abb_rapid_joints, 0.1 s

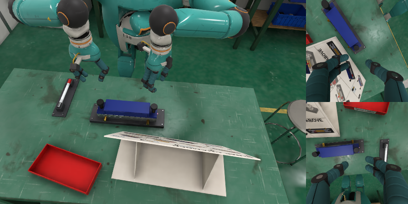R joints 103 47 -54 86 93 -110 156, 516 -112 250, -2 0 -100, -6 -100 1, 40, tips 0 -29 146, 12 28 147, -12 28 147. L joints 105 49 -59 86 -83 107 -155, 514 112 248, -3 1 -100, -79 61 2, 39, tips 0 29 145, 12 -28 146, -12 -28 146. Torso joints 445. Base. Camera 970 96 757, -59 1 -81, -6 100 6
T_ROB_R: MoveAbsJ [102.5,46.8,-53.6,85.8,93.3,-110.5,155.7], vmax, fine, tool0;
T_ROB_R: g_MoveTo 39.8;
T_ROB_R: Set_thumb [0.0,-29.2,145.7];
T_ROB_R: Set_index [11.5,27.6,146.9];
T_ROB_R: Set_middle [-11.5,27.6,146.9];
T_ROB_L: MoveAbsJ [105.3,48.8,-59.1,86.4,-83.4,106.8,-155.4], vmax, fine, tool0;
T_ROB_L: g_MoveTo 39.3;
T_ROB_L: Set_thumb [0.0,28.9,145.1];
T_ROB_L: Set_index [11.5,-27.6,146.3];
T_ROB_L: Set_middle [-11.5,-27.6,146.3];
Set_torso [444.6];
Set_base [0.0,0.0,0.0];

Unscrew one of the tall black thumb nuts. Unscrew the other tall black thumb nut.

T_ROB_R: MoveAbsJ [105.9,48.1,-50.4,88.7,93.5,-113.4,158.4], vmax, fine, tool0;
T_ROB_R: g_MoveTo 40.2;
T_ROB_R: Set_thumb [0.0,-29.9,145.4];
T_ROB_R: Set_index [11.5,28.0,146.9];
T_ROB_R: Set_middle [-11.5,28.0,146.9];
T_ROB_L: MoveAbsJ [109.1,50.5,-56.6,89.4,-82.9,109.1,-152.6], vmax, fine, tool0;
T_ROB_L: g_MoveTo 39.9;
T_ROB_L: Set_thumb [0.0,29.2,145.2];
T_ROB_L: Set_index [11.5,-27.8,146.2];
T_ROB_L: Set_middle [-11.5,-27.8,146.2];
Set_torso [419.9];
Set_base [-0.1,-0.2,0.0];
